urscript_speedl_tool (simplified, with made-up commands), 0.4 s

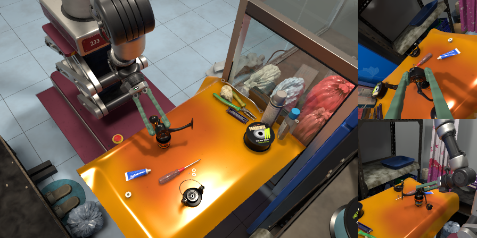R -32 796 529, 49 55 -68, -86 44 -26, 41. Camera 909, 3 82 58, 100 -4 0

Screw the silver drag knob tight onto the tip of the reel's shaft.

speedl(in_tool([-0.007, -0.004, -0.006, -0.52, 0.34, 0.39]), a=5)
rq_move(171)
